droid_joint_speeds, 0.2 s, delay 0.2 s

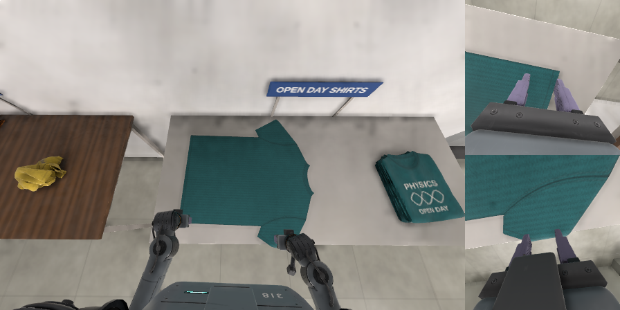R joints -52 10 -4 129 -12 -76 21, 132 -228 862, 0 0 -100, 2 -100 0, 50. L joints -40 5 -9 125 20 -84 -8, 195 233 861, 0 0 -100, -3 100 0, 50. Torso joints 571. Base. Head 2 69. Camera 216 2 1678, 36 1 -93, 3 -100 0

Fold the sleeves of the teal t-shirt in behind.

[0.04, 0.15, -0.29, -0.22, 0.67, 0.17, -0.39, 0.47, 0.04, -0.16, 0.10, -0.23, -0.07, 0.19, -0.09, 0.47, 0.005, 0.000, 0.000, 0.00, 0.00, 0.00]
